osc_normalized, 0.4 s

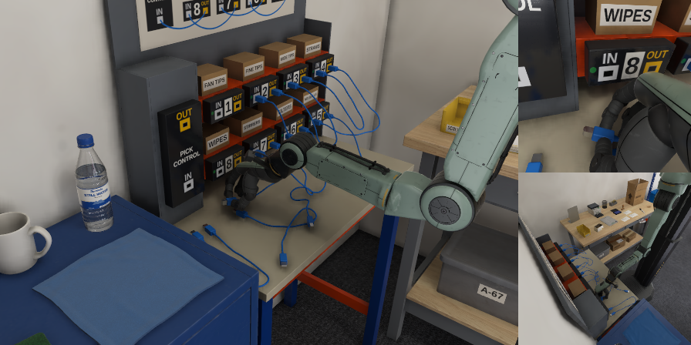R 633 133 30, 19 44 -88, 89 -45 -3, 0, tips 23 42 128, 28 69 131, 8 52 85, -13 48 75. Base. Camera -176 830 714, 63 -61 -48, -69 -72 2

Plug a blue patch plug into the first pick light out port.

[-0.019, -0.012, 0.137, -0.033, -0.021, -0.442, 1.00, 0.001, 0.006, -0.003, 0.003, -0.006, -0.003, 0.000, -0.001, -0.031, 0.000, 0.000, -0.017, 0.000, 0.000, 0.000]
